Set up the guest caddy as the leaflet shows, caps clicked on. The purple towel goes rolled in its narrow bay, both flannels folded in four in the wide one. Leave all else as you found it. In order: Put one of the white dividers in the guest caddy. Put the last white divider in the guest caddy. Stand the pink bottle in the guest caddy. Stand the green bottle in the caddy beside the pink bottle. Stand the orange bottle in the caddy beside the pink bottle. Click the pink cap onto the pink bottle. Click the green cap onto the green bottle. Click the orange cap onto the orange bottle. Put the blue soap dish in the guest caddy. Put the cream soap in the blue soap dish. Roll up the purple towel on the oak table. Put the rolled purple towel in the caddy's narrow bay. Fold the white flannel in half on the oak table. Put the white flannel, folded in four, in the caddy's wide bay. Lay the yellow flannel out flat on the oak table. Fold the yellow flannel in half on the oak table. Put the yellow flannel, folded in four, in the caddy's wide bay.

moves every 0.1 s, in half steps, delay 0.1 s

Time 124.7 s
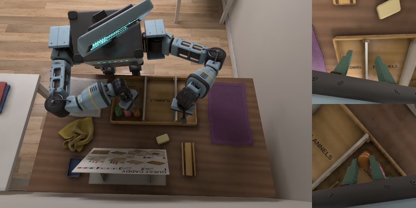C567 R474764353529594482448500415026e384720341 L534751343499600500404499529052e579711404

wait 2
R500502500
hold
R500504500
R500506500
R500508500
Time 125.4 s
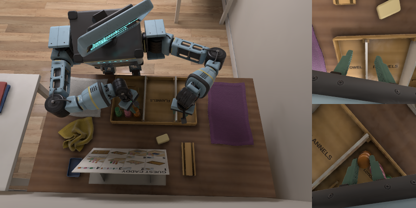C567 R474765353529594482448500415026e384720341 L534751343499600500404499529052e579711404

R500508500
R500508500
R500510500500500500500
R500512500
hold
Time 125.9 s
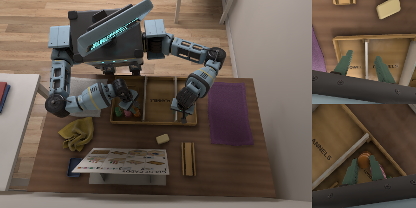C567 R474766353529594482448500415026e384721341 L534751343499600500404500529052e579711404

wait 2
R499508499
R499504499
R497498500
R499494501
R500490500
R500492500
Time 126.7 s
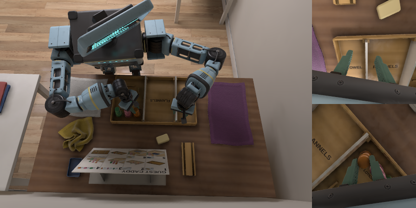C567 R474765353529594482448500415026e384721341 L534751343499600500404499529052e579711404

R500494500
hold
hold
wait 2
R500502500
R500504500
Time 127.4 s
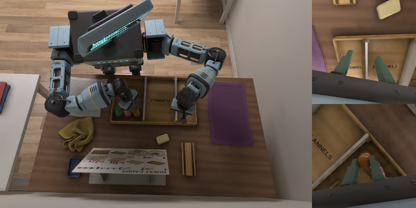C567 R474764353529594482448500415026e384720341 L534751343499600500404499529052e579711404

R500506500
R500508500
R500506500
R500504500
hold
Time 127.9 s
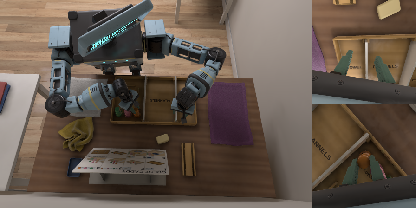C567 R474766353529594482448500415026e384721341 L534751343499600500404499529052e579711404

R500502500
hold
hold
R500502500500500500516
hold
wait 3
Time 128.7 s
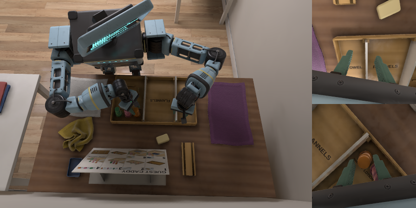C567 R474766353529594482448500415042e384721341 L534751343499600500404499529052e579711404

hold
R500490500
R499478501
R495462503
R486450504500502500540e490466499
R464452492501508501540e472468499
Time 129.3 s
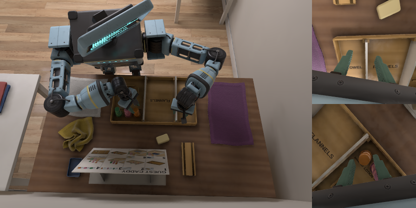C567 R472758353529594482447500415042e383717341 L534751343499600500404499529052e579711404

R441468482504514504540e448478499
R422484474506518505534
R415496470507522507500
R412502470507522507500
R410502469509524505500
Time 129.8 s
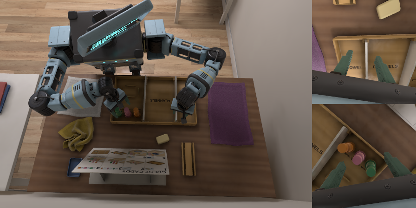C567 R451754346522596483433502426090e365714342 L534751343499600500404499529052e579711404

R410502469507524507500
R410502469507522507500
R410500469506522505500
R410500469506524505500e425494530
R412500467507524507500
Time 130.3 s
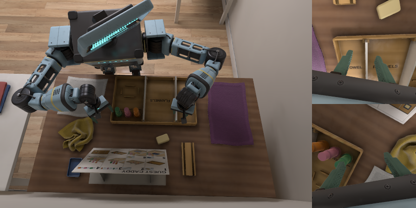C567 R429754338515598485420503441090e347716347 L534751343499600500404499529052e579711404

R412502467507522507500
R414504464507522507500
R417504458507524507500
R422506449506526505500
R428508442506526505500
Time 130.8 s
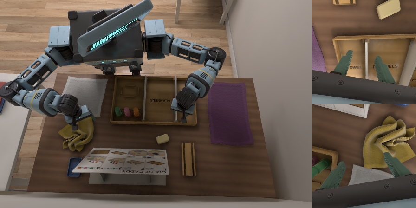C567 R402755326506599490407502463090e328716357 L534751343499600500404499529052e579711404

R441512434507526504500
R452516425507526504500e501500499
R464518417506526502500e518498486
R476518412504526504500e530502478
R485518412503524503500e545504470
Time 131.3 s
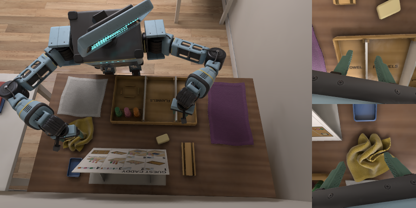C567 R390760305501600497401501488090e331717355 L534751343500600500404500529052e579712404

R488520411504522501500e552504469
R492524413503518500500e556504467
R499526416501512501500e562508469
R507522423499506501500e568504469
R510526431e568506475
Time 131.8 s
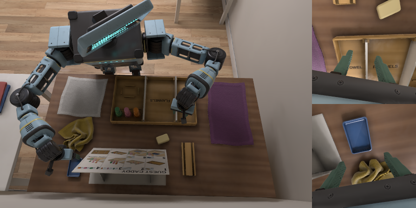C567 R388766282500600501400500502090e347718347 L534751343500600500404500529052e579711404

R509534454e547508483
R506536478e522512493
R504530493
R503516497
R503510500
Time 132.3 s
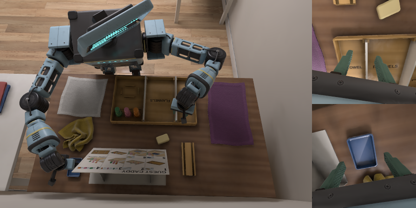C567 R389774276500600501400500502090e354721344 L534751343500600500404500529052e579711404

hold
R500500500
hold
hold
R500506500
R500512500
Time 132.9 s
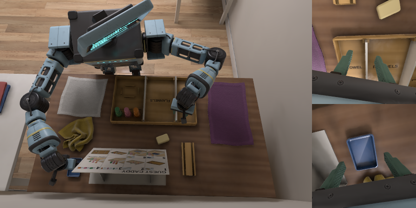C567 R389775276500600500400500502090e354722345 L534751343499600500404499529052e579711404

R500524500
R500532500
R501536501500502500500
R501534501
R500526500
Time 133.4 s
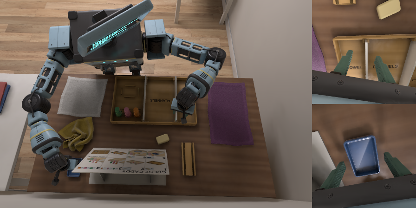C567 R389784276500600500400500503090e354726345 L534751343499600500404499529052e579711404

R500514500
R500508500
hold
R500500500
hold
R501500501500500500460
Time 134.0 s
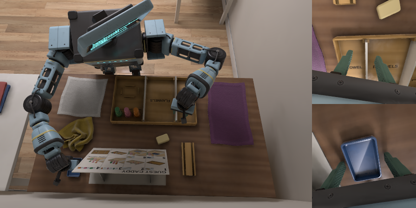C567 R389786276500600500400500503090e354727345 L534751343499600500404499529052e579711404

R500500500500500500460
R500500500500500500460
R500500500500500500460
R500500500500500500490
R500500500500500500490
R500500500500500500490
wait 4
R500490500
R499478501
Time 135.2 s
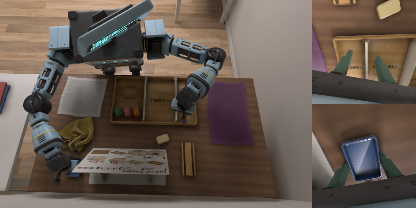C567 R389786276500600500400500503070e354727345 L534751343499600500404499529052e579711404

R497460503
R495446506
R495440514500498500500
R496444526501496501500e472472510
R496452550500492500500e450476517
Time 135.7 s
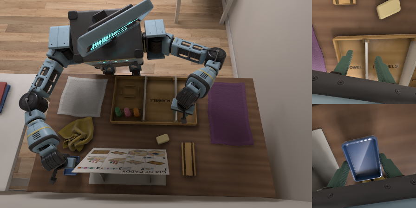C567 R388774278500600500400500502070e351723346 L534751343499600500404499529052e579711404

R497464575501488499500e434486527
R498480587503486500500e434494532
R499484582503488500500
R499492561503490500500
R500496540
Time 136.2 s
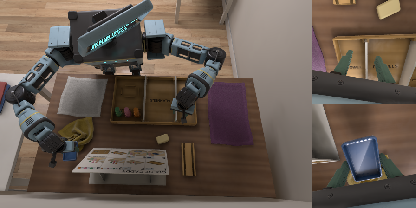C567 R387765298500600500400500491070e334719353 L534751343499600500404499529052e579711404

R500498518
R502500504500498500500
hold
R500500500
B499500499
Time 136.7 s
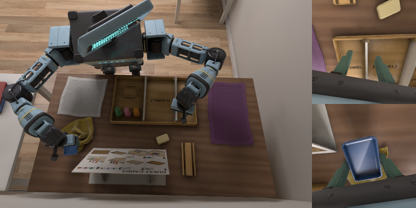C567 R388765302500600500401500489070e332719354 L534751343499600500404499529052e579711404

B491499495
B477497487
B462495478
L498494509499500499500 B452494472
B449494471
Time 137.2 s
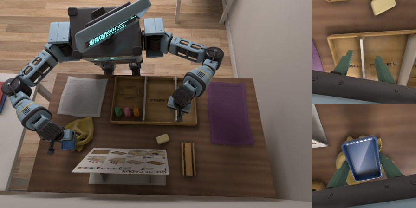C567 R378765316500600500400500493070e323719375 L526751349499600500406499534052e572711410

B452495473
B461496478
B476498486
hold
hold
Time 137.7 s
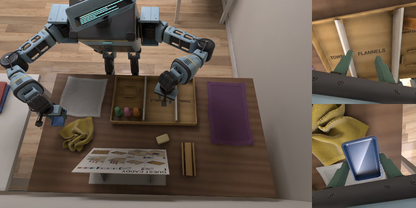C567 R363764343500600499400500501070e315719401 L513750364500600500409500541052e566711418

hold
hold
hold
hold
hold
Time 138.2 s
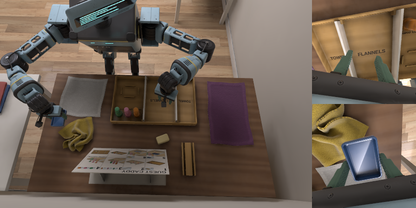C567 R363765341500600500400500501070e316719400 L514751363500600500409500541052e566711418

R509500505500496500500
R521500513500490500500
R537500522500482500500
R551502529500476500500
R557502535500472500500
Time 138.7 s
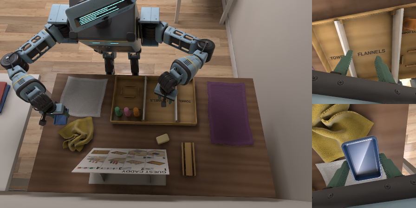C567 R368765344500600500400500494070e316719400 L514751363500600500409500541052e566711418

R559502536501470499500
R560500537501470499500
R562500536500470500500e523496483
R562502536500470500500e529494480
R562502536500470500500
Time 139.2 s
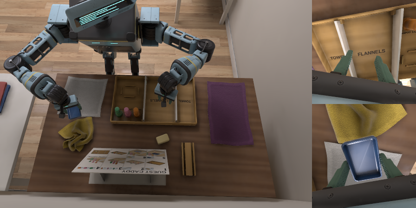C567 R384765354500600500406500466070e321720396 L514751363500600500409500541052e566711418

R560502537501470499500
R559500536501472499500
R560500537500472500500
R562500536500470500500
R560502535500470500500
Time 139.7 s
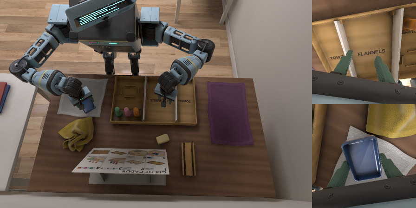C567 R403766365500600500421500439070e332721389 L514751363500600500409500541052e566711418

R560502535500470500500
R560502537500470500500e547494480
R559500536501472499500
R560500535501472499500
R560502535500470500500
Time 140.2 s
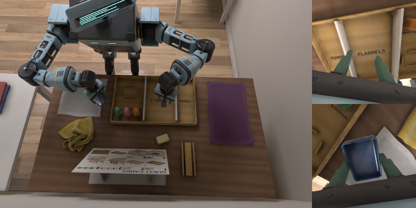C567 R420766375500600500441500419070e346721384 L514751363500600500409500541052e566711418

R562502536500470500500
R560502535500470500500
R559502536500470500500
R560502537500470500500
R562502536500472500500
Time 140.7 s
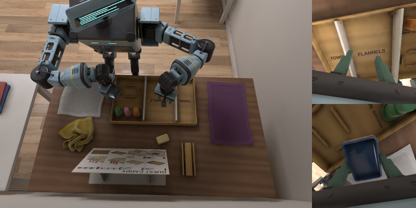C567 R435767384500600500465500407070e359721381 L514751363500600500409500541052e566711418

R564504533501472499500e564494498
R563508529501472499500
R560512523499476499500
R558522516499482499500
R552528508500486500500
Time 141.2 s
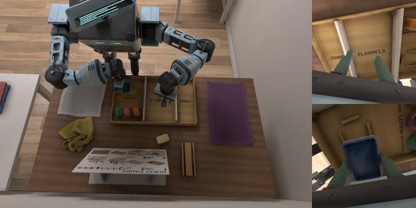C567 R454769393500600500492500400070e380722382 L514751363500600500409500541052e566711418

R531534504500490500500
R513534501
R503526500
R500516500
R500508500
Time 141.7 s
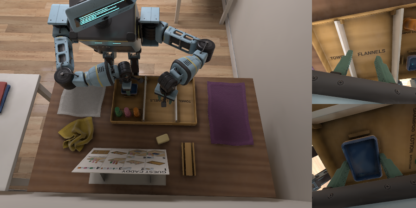C567 R460778394500600500497500400070e384726383 L514751363500600500409500541052e566711418

hold
hold
hold
R500502500
R499504501
R499506501
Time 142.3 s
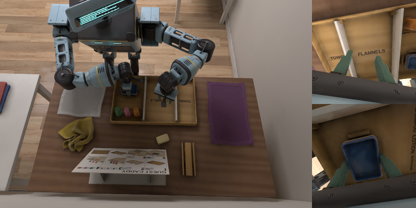C567 R460779394500600500497500400070e384726383 L514751363500600500409500541052e566711418

R500506500
R500508500
R500512500
R500514500
R500512500
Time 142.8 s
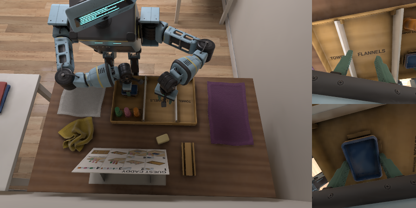C567 R460782394500600500497500400070e384728383 L514751363500600500409500541052e566711418

R500508500
R500506500
hold
hold
R500502500501500501519
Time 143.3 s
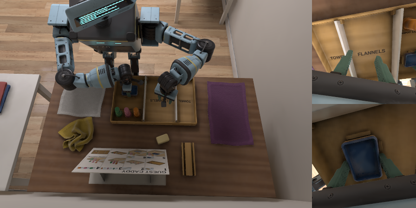C567 R460783394501600500497500400070e384729383 L514751363500600500409500541052e566711418

R500500500
hold
R500498500
hold
hold
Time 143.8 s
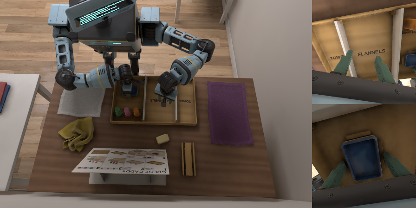C567 R460783394500600500497500400089e384729383 L514751363500600500409500541052e566711418

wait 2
R500490500 L500502494500504500508
R500480500 L499502489500508500500
R500462500 L499504480500512500500
R500448500e503466497 L500508473500516500500
R497440500500502500500 L499510467500520500500
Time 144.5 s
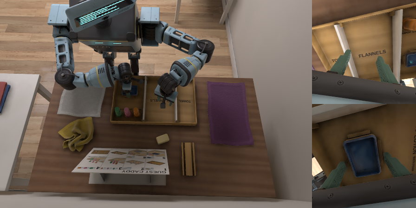C567 R460777394500600500497500400089e384724382 L514752359500600500412500547060e564711415

R491440498500504500500 L499510462500522500500
R467450492500512500500 L499510456500524500500
R443462489500522500500 L497512455500524500500
R426474488500526500500 L496512454499524499500
R418484487500528500500 L497512455499522499500
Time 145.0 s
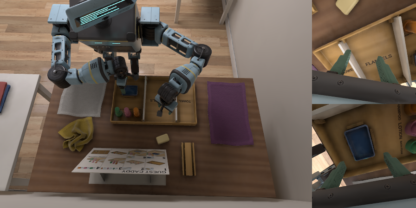C567 R453764393501600500488500401089e378719381 L513754349500600501423499564060e560712409

R418490487501530501500 L499512456500520500500
R421490486501530501500e420492506 L497512455500520500500
R420488485501530501500 L497512455499520501500
R417488485500530500500 L496512456499520501500
R418490487500530500500 L497512458499520499500
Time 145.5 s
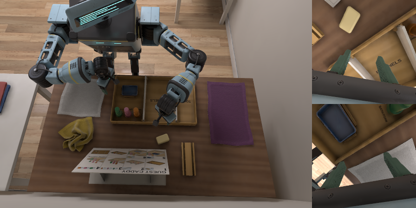C567 R428760388501600500458500409089e350717383 L513758335499600500439499579060e552714400

R418488487500530503500 L497512458499520499500e470498473
R418488487501530501500 L499512456500520500500e467496474
R420488485500530500500 L497510455500520500500e464498474
R418488484500532500500 L496512456499522499500
R420490485501530501500 L496514459497520500500
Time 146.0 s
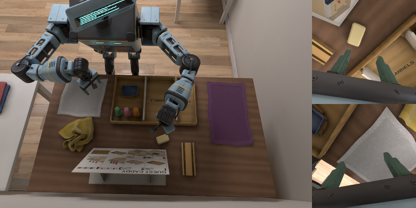C567 R408757384501600500435500424089e332717390 L512761324500600501454499589060e544713394

R420488485501530501500 L499514465499516501500
R421490484500530500500e435492549 L498518475500512500500
R421492481499530501500 L498522487
R422492479499530501500 L500526497
R424490478500530500500 L501528499
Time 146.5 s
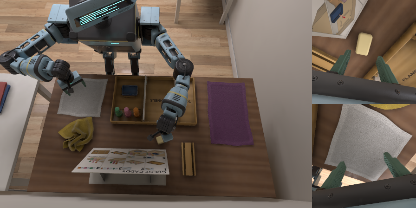C567 R385754380500600500416500446089e313716402 L511766316500600500467500594060e537715389

R424490478501530501500 L501526499
R424492478501528501500 L500526500
R429492480500526500500 L500524500
R448494486500520500500 L500518500
R468498491499512501500 L500510500
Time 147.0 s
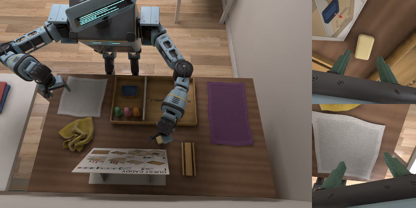C567 R362751373501600500404501473089e301716416 L511774316500600500466500594060e537719389

R486500495499506501500 L500506500
hold
R500500500
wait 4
R501500499
hold
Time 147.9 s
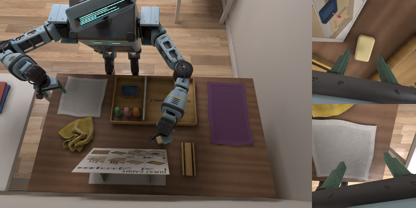C567 R360751373500600500403500477089e300716417 L511775316500600500466500594060e537720389

hold
hold
L500504500
L500512500
L500522500
L499530499
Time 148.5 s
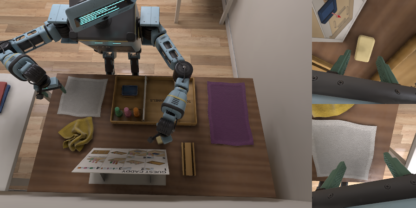C567 R360751372500600500403500477089e300716417 L511776316500600500466500594060e537720389

L499534499
L499532499
L499524499
L499514499
L499508501
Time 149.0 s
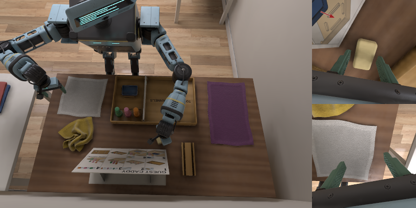C567 R360751372500600500403500477089e300716417 L511784316500600500466500594060e536725389

hold
hold
hold
L500500500500500500460
L500500500500500500460
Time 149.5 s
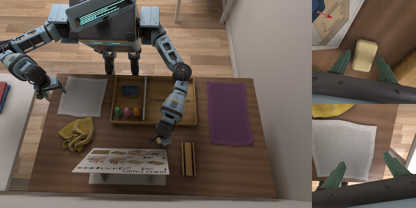C567 R360751372500600500403500477089e300716417 L511785316500600500466500594059e536725389

L500500500500500500460
L500500500500500500490
L500500500500500500490
L500500500500500500490
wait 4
L501490501
L500478503
L499460504e509474505
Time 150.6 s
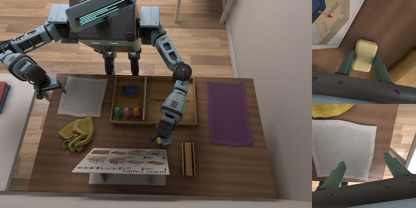C567 R360751372500600500403500477089e300716417 L511783316500600500466500594043e537724389

L499444507
L499434513
L499440523500502500500
L491450546500506500500
L484466569501508501500
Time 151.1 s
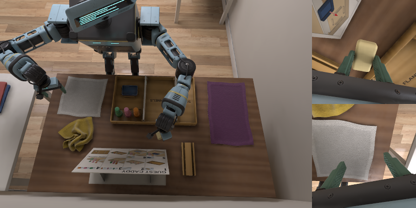C567 R360751372500600500403500477089e300716417 L510767323500600499468501595043e543717393

L480478583501510501500
L477488589501512499500e548490540
L476492591501512499500
L473492591501510501500
L469494590501510501500
